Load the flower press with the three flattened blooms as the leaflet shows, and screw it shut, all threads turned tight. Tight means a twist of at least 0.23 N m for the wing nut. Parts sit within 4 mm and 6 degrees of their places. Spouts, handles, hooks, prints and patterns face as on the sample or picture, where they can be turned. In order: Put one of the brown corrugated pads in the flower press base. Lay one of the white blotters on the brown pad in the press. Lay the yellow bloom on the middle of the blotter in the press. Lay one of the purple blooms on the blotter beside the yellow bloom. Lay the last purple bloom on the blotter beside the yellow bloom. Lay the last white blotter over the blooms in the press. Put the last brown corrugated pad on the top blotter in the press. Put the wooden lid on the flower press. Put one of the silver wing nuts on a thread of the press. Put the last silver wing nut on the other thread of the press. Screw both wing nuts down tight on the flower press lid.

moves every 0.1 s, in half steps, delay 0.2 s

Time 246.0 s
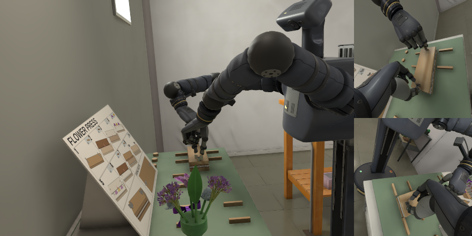C513 R510582533500600500570500429007t515531624i515562626m506544574r491540566l479539560e542534607 L511583495501600500570499428007t515469625i516437626m506456574r490460565l478461559e549503405

R500500500502406499500e468486423 L501498502500406500500
R500500500502410499500e478460431 L499500503500408500500
R500500500501442502500 L498500501498440501500
R500498500501478502500 L502500499497476499500
R500498500500496500500
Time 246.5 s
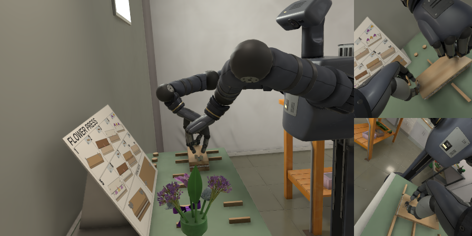C513 R510582533500600500600500498007t515531624i515562626m506544574r491540566l479539560e534529589 L511582495500600501600500498007t515469625i516437626m506456574r490460565l478461559e540505417

R500500500 L501502502500500500500
L500502500
hold
hold
hold
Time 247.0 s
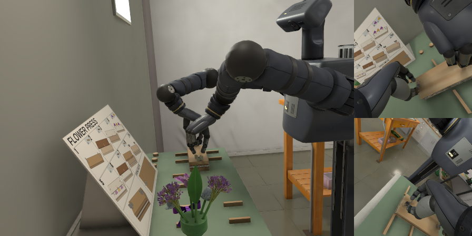C513 R510582533500600500600500508007t515531624i515562626m506544574r491540566l479539560e533528587 L511582495500600500600500508007t515469625i516437626m506456574r490460565l478461559e539505421

R500514500500494500500e499494496 L500512500
R500526500500486500500e498494489 L500524500
R500526500e497494488 L502526499499502498500
R502520499500502500500e500500500 L502520499499508498500
R502508499500536500500e507498522 L500510500500536500500
R501502502500572500500e515500548 L500502500500568500500
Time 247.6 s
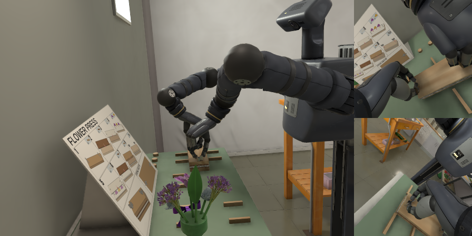C513 R510587533500600500599500514007t515531624i515562626m506544574r491540566l479539560e533527586 L511586494500600500600500507007t515469625i516437626m506456574r490460565l478461559e538507421

R500500500500588500500 L502500499500584500500
R500500500498588501500 L500498500501586502500e535502441
R500500500497580499500t501501500 L501500502502580499500i500501499
R500498500497572499500 L503500501502572499500i500502499e522476483
R500500500500566500500 L500500500500566500500
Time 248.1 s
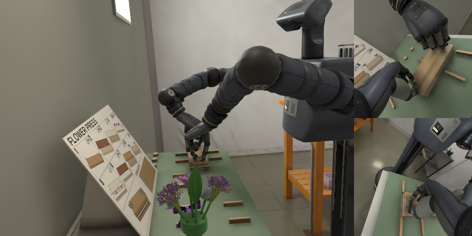C513 R510588533499600501589501455007t514531624i516562626m506544574r491540566l479539560e537527598 L511588494500600499587499450008t515469625i515436626m506456574r490460565l478461559e545508408

R501500502500558500500t501501500i499501500 L500498500501558502500
R501500502500552500500 L500498500501552502500e501528483
R500500500500552500500t502501500 L499500498500552500500
R501500497498558501500 L499500498500558500500t500499499
R500500500498564501500i500500499e532482537 L500500500502564499500
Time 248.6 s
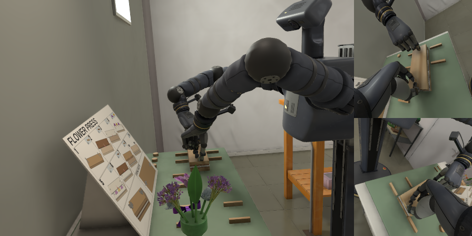C513 R510588533500600500548500412007t514531624i515563626m506544574r491540566l479539560e545527612 L511588495500600499544499410008t515470625i515437625m506456574r490460565l478461559e548507405

R501500502500568500500t502501500 L503500501502568499500
R501500502500572500500e530458523 L503500501500572500500
R500500500500574500500 L503500501500574500500
R500498500500568500500t501502499i499501500 L501498502500568500500t500495499i501505499m500500499
R500498500500560500500t501506498i501497499m500500499r500500499l500500499 L500500500500558500500t500492498i501508498m500500497r500500497l501500497e475512538
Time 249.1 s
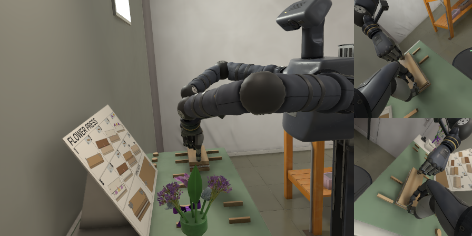C513 R510588533500600500488500401007t515531625i515563625m506544574r491540566l479539560e553520620 L511588494500600500486500401008t516469624i515437625m506456574r490460565l478461559e543523404

R502498499500554500500t501510497i501492498m500500497r500500497l500500497e505462489 L500500500500554500500t500495499i501505499
R502498499500556500500e501500502 L500500500500556500500i500503499m500500497
R500500500500562500500i501495499m500500497r500500497e495536511 L500500500500558500500t499498500m500500497r499500497l500500498
R498500501498566501500t501506498i500497499m500500497r500500497l501500497e488552508 L501500502500562500500m500500497l500499498
R498498501498574501500t501506499m500500497 L500500500498572501500i500501500r500499498
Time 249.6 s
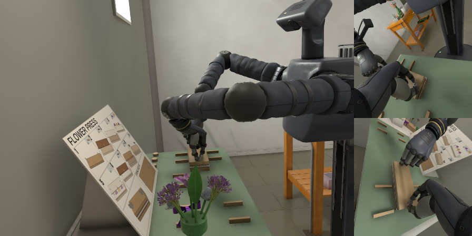C513 R510588533500600501436501423003t515534623i516560624m506544572r491540564l479539557e556510620 L511588494501600500434500425004t516467624i516440625m506456571r491460563l479461557e536528415

R497498499498584501500m500500497r499500497 L500500500498582501500r500499499
R498498497500590500500t501505499m500500497r499500497l500500498 L500500500500586500500t499499500r500499500e479500572
R499498498500586500500t501504499r500500498 L500500500500582500500i500501500l500500501
R500494500501550502500t501502500i500499500m500500501r501500500l501500500 L500494500500546500500t500499500i500500499l500500501
R500488500500504500500t501500500i500501500r501500502l501500501 L500488500498502501500t500501500i500499500l500501500
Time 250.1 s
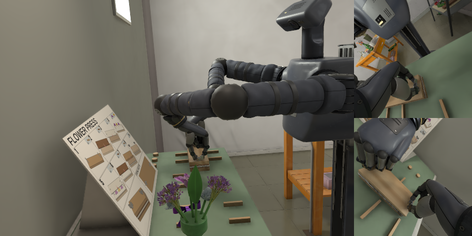C513 R510588533500600500401500485003t514535624i516561624m507544568r490540560l479539554e549518614 L511588495500600500401501486005t516467624i516440625m506456568r490459560l479460555e530530432

R502478499502458499500t501499500i500502500e527484533 L500478500498458501500t500502500i500498500l500500499e509486470
R502470499502426499500t501501500i500499500l500500501e547484555 L502472499498426501500t499500500i500499501e516484441
R502478499500414500500i500498500m500500501e551496558 L502480499500414500500m500500501r500501501l500500501e521490428
R500492500500414500500t500498500i500498500m500500502r499500502l500500502e542494544 L500492500500414500500t499500500m500501503r500500502l501501502e526494427
R498500501499420498500i500500501m500499503r499501504l500500503e531492528 L499500498500422500500i500499500m500501504r500500502l501501504e525494430
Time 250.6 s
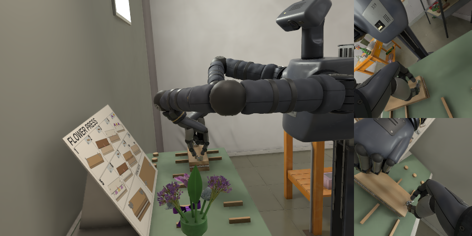C513 R510583533500600500403500477004t514534624i516562624m507544569r491540561l480539555e551515616 L511583495500600499403500477007t516469624i516439625m506456568r490459561l478460555e531527430

R498500501499428498500m500499503 L499500498503430501500r500500502
R500500500498434501500i500501500m500500502r500500502l500500503 L500500500503432501500m500500502r500500502
R500500500498434501500t501499500i500501500m500500502r500500502e501516504 L502498499500434500500m500500502r500500502l500500502e529480449
R501500502500434500500 L502500499500436500500r500500502l500500501
R500500500500434500500m499500502 L500500500500434500500
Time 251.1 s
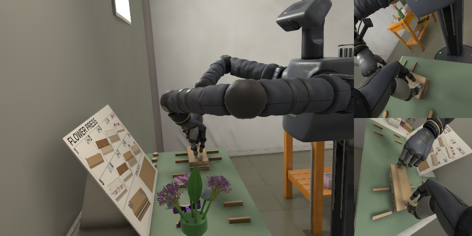C513 R510582533500600500443500418005t514532624i516562625m507543572r490540565l479539558e557515623 L511583495500600500443500418007t515469624i516437626m506457572r490459564l479461558e538526412

R500502500500428500500e474536483 L500500500500428500500m500499501r500501501e532466464
R500500500500420500500 L500500500500422500500
R502498499500424500500 L501498502501426502500e527436489
R502500499500436500500 L501498502501438502500e522422507
R500500500500446500500 L501498502502448499500
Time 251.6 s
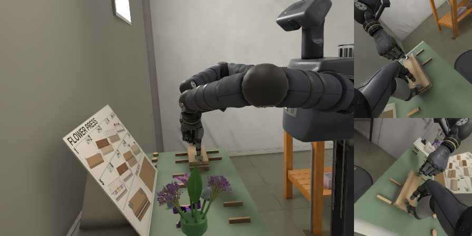C513 R510582533500600500506500400006t515531624i516562625m506543574r490540566l479539559e552524620 L511583494500600499506499400007t515469624i516437626m506456574r490460566l479461559e546516402

R498500501500450500500 L500498500502450499500
R500500500500450500500e473504463 L500500500500448500500e505462518
R500502500500448500500 L500500500499448498500e497502502
R500500500501448502500 L500500500500446500500e488534493
R500500500503444501500 L497500499500440500500e482542495
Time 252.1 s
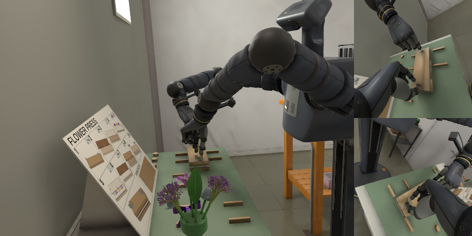C513 R510582533500600499556500417006t515531624i516562625m506543574r490540566l479539559e544528610 L511583495500600500556500417007t515469624i516437626m506456574r490460566l479461559e550500406

R500500500502428499500 L497500499500426500500
R500500500500414500500e468498430 L498500501498412501500
R500500500500406500500 L499498503498406501500
R500500500501414502500e478484435 L501498502500414500500
R500500500500450500500 L501500502500448500500
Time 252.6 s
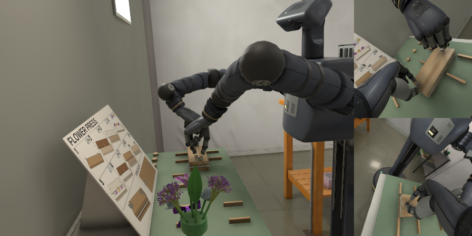C513 R510582533500600500594500467006t515531624i516562625m506543574r490540566l479539559e536529596 L511583494501600500594499467007t515469624i516437626m506456574r490460566l479461559e544506410

R500498500502484499500 L502500499498482501500
hold
R500502500501500502500
hold
hold
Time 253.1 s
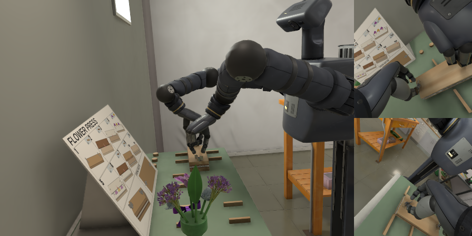C513 R510582533500600500600500508006t515531624i516562625m506543574r490540566l479539559e533527587 L511582494500600500600500508007t515469624i516437626m506456574r490460566l479461559e539505421

L501502502
R500512500 L501514502502500499500
R500524500 L500526500
R497526499 L499526498
R497520499500506500500 L500520500500506500500
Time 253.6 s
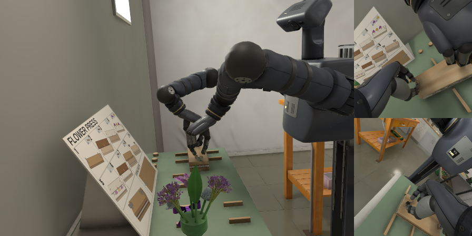C513 R510584533500600500600500508006t515531624i516562625m506543574r490540566l479539559e533527587 L512584495500600500600500508007t515469624i516437626m506456574r490460566l479461559e539506421

R500510500500536500500e506504523 L501510502500536500500e511502473
R503502501500570500500e516500549 L500502500500570500500e527500443
R503498501498584501500 L502498499500584500500
R502500499497586499500i499500500e528502568 L503500501500586500500e535502441
R500500500499580498500 L500500500502580499500i499501500
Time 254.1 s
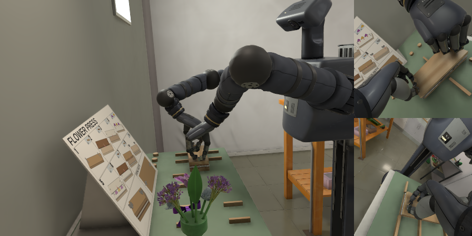C513 R510588533500600501596500472007t515531624i516563625m506543574r490540566l479539559e535530592 L511588494501600500596499472007t515469624i516437626m506456574r490460566l479461559e541508415

R500498500500570500500t500501501 L501500502502572499500e522476483
R500498500498564501500 L503500501501564502500i500502499
R500498500498556501500i499500500e529490543 L500500500501556502500
R500500500500552500500 L498498501500552500500i500502499e499520488
R499500498500550500500 L499498498500552500500
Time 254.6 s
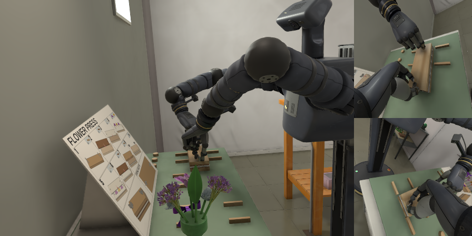C513 R510588533500600500556500417007t514531625i515563626m506543574r490540566l479539559e543530609 L512588494501600500557499418008t515469625i515437626m506456574r490460566l479461559e548505406

R499500498500554500500t501501499 L501500497500556500500
R500500500500560500500 L500500500502562499500
R501500502498566501500t502501499e530472530 L501500502502566499500t499499500
R500500500498570501500i500499500 L503500501501570502500
R500500500500570500500e524438510 L503500501501572502500i500501500
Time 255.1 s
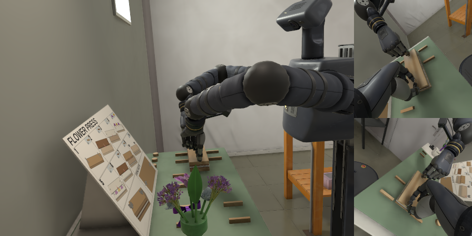C513 R510588533500600500507500400007t514531624i515563626m506543574r490540566l479539559e550526618 L511588494501600500508500400008t516470625i515437625m506456574r490460566l479461559e546517403

R500500500500566500500 L500500500500568500500
R500498500500560500500 L500500500500560500500t499498499e473518539
R501500502499556498500i499499499e505464489 L500500500500556500500
R503500501499558498500e501502502 L500500500500558500500t498498499
R502500499500562500500e494538509 L500500500500562500500
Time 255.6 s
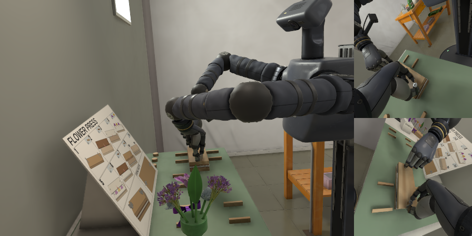C513 R510588533500600500449500414007t515531624i515563626m506543574r490540566l479539559e556511620 L511588494501600500449501414007t515469625i515438625m506456574r490460566l479461559e539527410

R497500499500566500500e485554503 L500500500500564500500
R496498501500574500500 L498500501498572501500
R498498501500584500500t501503500i500498500 L498500501499582503500
R499498498501588502500t501507498i501494498m500500498r500500498l500500499 L500500500501586502500e477498573
R499498498501584502500t501510498i501492498l500500498 L500500500498582501500t498501500i499498500
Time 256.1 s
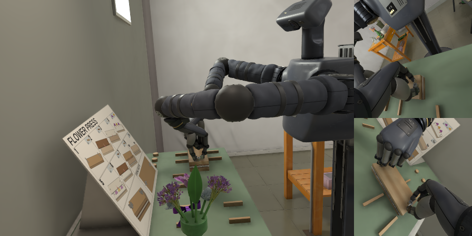C513 R510588533501600500408500461007t515530624i515562625m506543574r490540566l479539559e553518620 L511588495501600500408501462007t515469624i515438625m506456574r490460566l479461559e532530424

R499494498500548500500t501507498i501495498 L501494502498548501500t498502500
R501488497500504500500t502501500i500502501m501500500r499500500l501500500 L501488502498504501500i499498500
R502478499502458499500t501496500i499505501m500500502r500500502l500500502 L500478500498458501500i500498500e509486467
R502470499502424499500t502498500i499503501 L502472499498424501500t499499500i500501500e516484441
R503478501500414500500 L502480499500414500500t501494499i501505499m500500499e523488427
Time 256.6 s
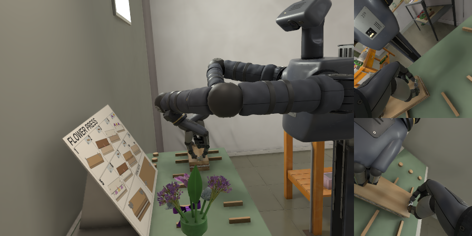C513 R510586533500600500400500499004t514532624i516560625m506543573r490540564l479539558e546518610 L511586495501600500400501499010t515471624i515436625m506456575r490460566l479461559e529529436

R501492502500416500500e542494544 L500492500500416500500t502489497i501511497m500500497r500500498l500499498e527492429
R498500501499422498500e529490526 L499500498500422500500t501496499i500504499m500500499r500499500l501500500e526494432
R497500499497428499500 L499500498502428499500t500503501i499497501m500500501r500500501l500500501
R500500500497432499500 L499500498502432499500t500506502i499494502
R500500500500434500500 L500500500500434500500e532482447
